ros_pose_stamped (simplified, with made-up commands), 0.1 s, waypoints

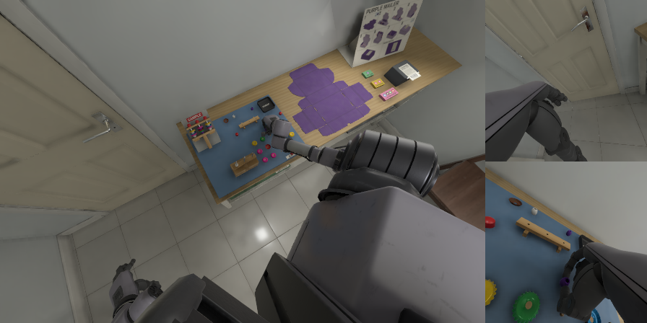R 321 -537 820, 0 0 -100, 71 -70 1, 6, tips 15 30 109, 22 58 110, 5 44 74, -11 40 66, -27 37 59. L 390 290 1015, 0 0 -100, -100 0 0, 96, tips 15 12 123, 26 -105 124, 5 -106 125, -16 -106 122, -40 -102 103. Base. Camera 187 -45 1710, 16 -27 -95, -86 -51 0
right_pose: {position: {x: 0.3213, y: -0.5365, z: 0.8202}, orientation: {x: 0.923, y: 0.385, z: 0.001, w: 0.003}}
right_gripper: {position: 0.0055}
right_thumb: {thumb_x: 0.0151, thumb_y: 0.0302, thumb_z: 0.1086}
right_index: {index_x: 0.0218, index_y: 0.0578, index_z: 0.1100}
right_middle: {middle_x: 0.0050, middle_y: 0.0437, middle_z: 0.0742}
right_ring: {ring_x: -0.0113, ring_y: 0.0400, ring_z: 0.0657}
right_little: {little_x: -0.0270, little_y: 0.0374, little_z: 0.0594}
left_pose: {position: {x: 0.3902, y: 0.2899, z: 1.0151}, orientation: {x: -0.707, y: 0.707, z: 0.000, w: 0.000}}
left_gripper: {position: 0.0960}
left_thumb: {thumb_x: 0.0150, thumb_y: 0.0120, thumb_z: 0.1231}
left_index: {index_x: 0.0259, index_y: -0.1054, index_z: 0.1244}
left_middle: {middle_x: 0.0050, middle_y: -0.1062, middle_z: 0.1253}
left_ring: {ring_x: -0.0161, ring_y: -0.1064, ring_z: 0.1217}
left_little: {little_x: -0.0397, little_y: -0.1020, little_z: 0.1032}
base: {forward: 0.0000, left: 0.0000, turn_left: 0.000}

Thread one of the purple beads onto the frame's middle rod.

right_pose: {position: {x: 0.3212, y: -0.5365, z: 0.8259}, orientation: {x: 0.923, y: 0.385, z: 0.000, w: -0.001}}
right_gripper: {position: 0.0000}
right_thumb: {thumb_x: 0.0162, thumb_y: 0.0342, thumb_z: 0.1072}
right_index: {index_x: 0.0218, index_y: 0.0537, index_z: 0.1084}
right_middle: {middle_x: 0.0050, middle_y: 0.0437, middle_z: 0.0691}
right_ring: {ring_x: -0.0114, ring_y: 0.0401, ring_z: 0.0606}
right_little: {little_x: -0.0270, little_y: 0.0374, little_z: 0.0561}
left_pose: {position: {x: 0.3901, y: 0.2900, z: 1.0150}, orientation: {x: -0.707, y: 0.707, z: 0.000, w: 0.000}}
base: {forward: -0.0002, left: -0.0001, turn_left: 0.000}
